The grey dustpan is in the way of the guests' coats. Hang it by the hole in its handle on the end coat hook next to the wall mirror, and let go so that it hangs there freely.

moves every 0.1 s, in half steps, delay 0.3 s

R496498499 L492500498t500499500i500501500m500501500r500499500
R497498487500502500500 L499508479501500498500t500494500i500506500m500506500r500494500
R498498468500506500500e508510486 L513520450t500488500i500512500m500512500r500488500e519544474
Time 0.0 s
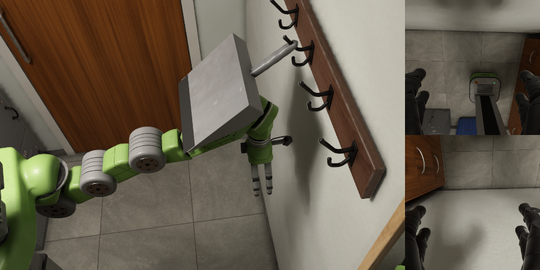C552 R523784305500600500491500600126t518426647i518574647m482574647r482426647e449743298 L515744404500600500509500400126t518574647i518426647m482426647r482574647e440701397

R499500450500510500500 L521532421501500496500t500489500i500511500m500511500r500489500
R501500436500512500500 L522538402502500494500t500491500i500511500m500511500r500489500
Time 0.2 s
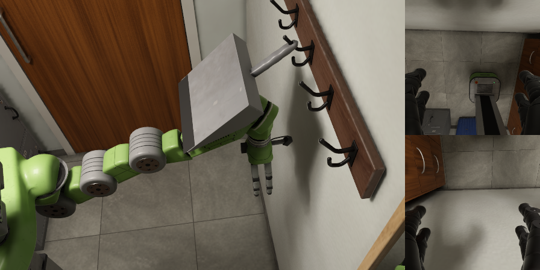C552 R524784305500600500491500600126t518426647i518574647m482574647r482426647e449743298 L515743403500600500509500400126t518573647i518427647m482427647r482573647e440701397

R499500444500510500500 L514532410500500492500t500494500i500511500m500511500r500489500
R495498464 L502520432501500490500t500495500i500511500m500511500r500489500
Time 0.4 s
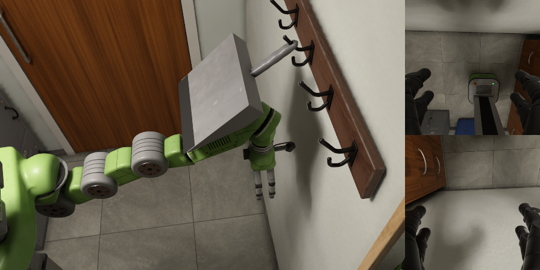C552 R524784302500600500494500600126t518426647i518574647m482574647r482426647e449743297 L517746397501600500509500400113t518565647i518435647m482435647r482565647e442704395

R494498482500504500500 L490512452499500487500t500495500i500511500m500511500r500489500
R494492490 L488506461499500487500t500493500i500511500m500511500r500489500
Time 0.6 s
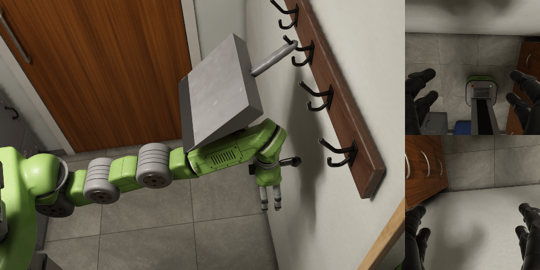C552 R524784295500600500498500600126t518426647i518574647m482574647r482426647e450744294 L521750387502600501509501400102t518559647i518441647m482441647r482558647e444710390

R494494492 L486512461499500489500t500492500i500511500m500511500r500489500
R494500492500502500500 L486502444502502484500t500492500i500505500m500505500r500496500
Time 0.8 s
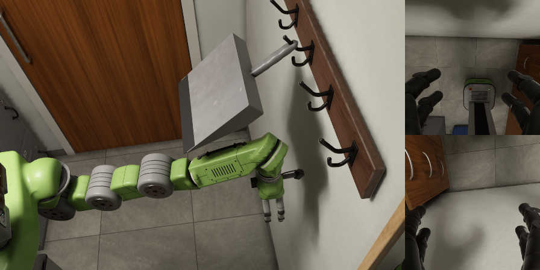C552 R524785291500600500499500600126t518426647i518574647m482574647r482426647e450745292 L522752380506600501509501400091t518556647i518449647m482449647r482551647e444715386

L484482421503502472500t500491500i500505500m500505500r500495500
L479456409504504464500t500491500i500504500m500504500r500496500
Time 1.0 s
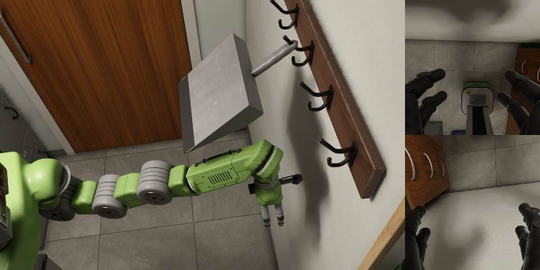C552 R524784290500600500501500600126t518426647i518574647m482574647r482426647e450744291 L521752376511599501509500400080t518551647i518455647m482455647r482545647e444720383

L476432421502504463500t500501500i500501500m500501500r500499500
L476410442504504464500t500492499i500517497m500517497r500483497
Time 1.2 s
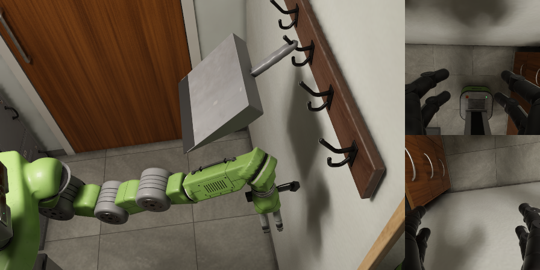C552 R524784290500600500501500600126t518426647i518574647m482574647r482426647e450744290 L520752370517598502508500400071t518546647i518459647m482459647r482541647e442725380

L478402459502504468500t500497500i500502500m500502500r500498500e466470474
L479396472502504469500t500496500
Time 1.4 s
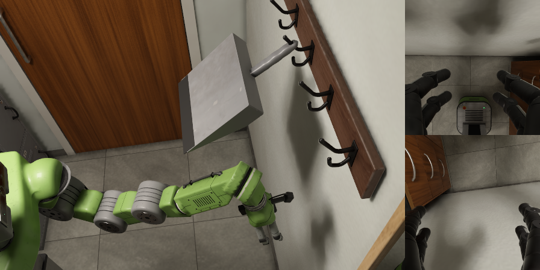C552 R524784289500600501502499600126t518426647i518574647m482574647r482426647e450744290 L519747361531595502507500400063t518541647i518461647m482461647r482539647e438732375

L480392482500504471500i500493501m500493501
L480390489501504471500r500503500
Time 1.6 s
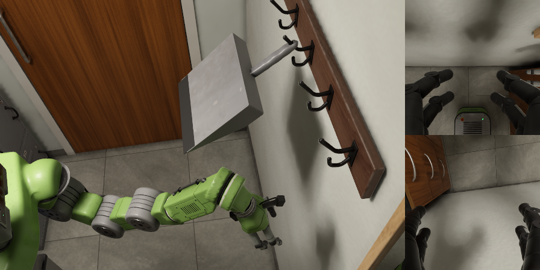C552 R524784289500600501502499600126t518426647i518574647m482574647r482426647e450744290 L517737355543590503506501400054t518539647i518469646m482469646r482532646e435733370

L481390495501502473500
L478390498501502473500
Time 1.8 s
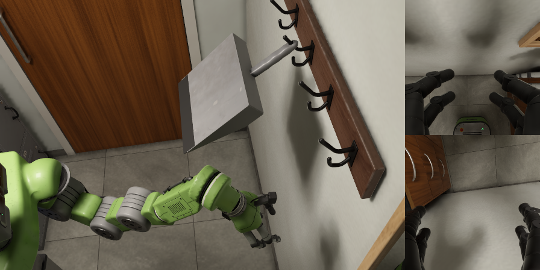C552 R524784289500600500502500600126t518426647i518574647m482574647r482426647e450744290 L515727352552585502504500400056t518537647i518465647m482465647r482535647e431728368

L477390502501502473500
L478390506501502471500
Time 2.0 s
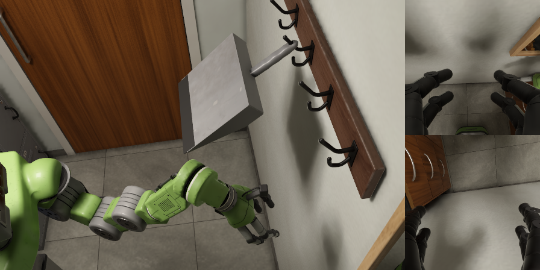C552 R524784289500600500502500600126t518426647i518574647m482574647r482426647e450744290 L514715351560580502503500400058t518537647i518463647m482463647r482536647e429725367

L477390508501500471500
L478392513500498471500
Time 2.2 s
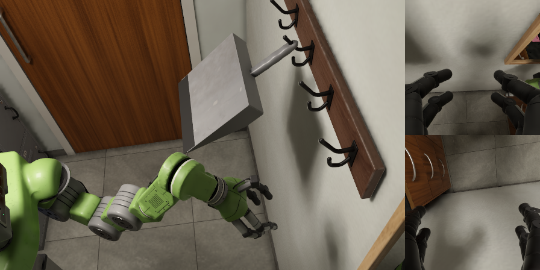C552 R524784289500600500502500600126t518426647i518574647m482574647r482426647e450744290 L512704350567574502502500400058t518537647i518463647m482463647r482537647e427720366

L477392515500498471500
L479392517502496469500
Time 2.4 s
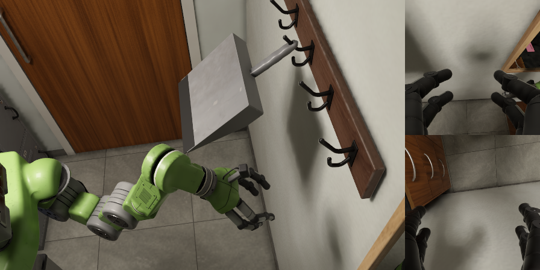C552 R524784289500600500502500600126t518426647i518574647m482574647r482426647e450744290 L511692351574567502502500400058t518537647i518463647m482463647r482537647e426716365

L480392520502494468500
L482402520502494468500
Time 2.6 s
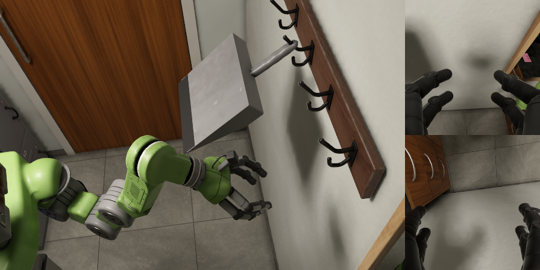C552 R524784289500600500502500600126t518426647i518574647m482574647r482426647e450744290 L509681352581559502503500400058t518537647i518463647m482463647r482537647e424712365

L486414521502492469500e509488490
L491442516500494477500e511496490
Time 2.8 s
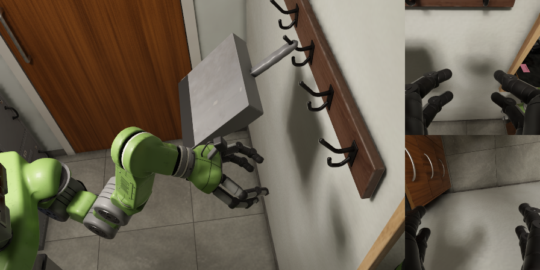C552 R524784289500600500502500600126t518426647i518574647m482574647r482426647e450744290 L507669354586550504505501400058t518537647i518463647m482463647r482537647e423708364

L496474507
hold
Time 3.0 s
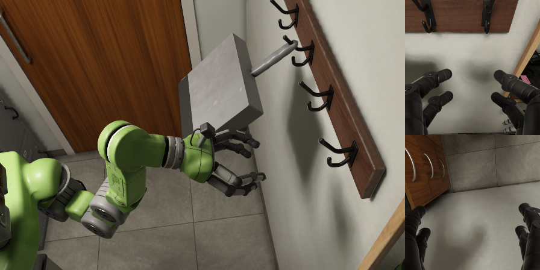C552 R524784289500600500502500600126t518426647i518574647m482574647r482426647e450744290 L506659356591541506507501400058t518537647i518463647m482463647r482537647e422705364

hold
hold
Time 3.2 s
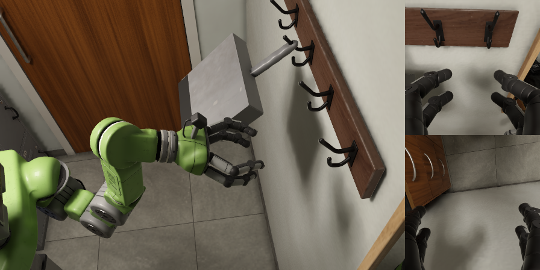C552 R524784289500600500502500600126t518426647i518574647m482574647r482426647e450744290 L506654357594534508509500400058t518537647i518463647m482463647r482537647e423704363

hold
L493498504
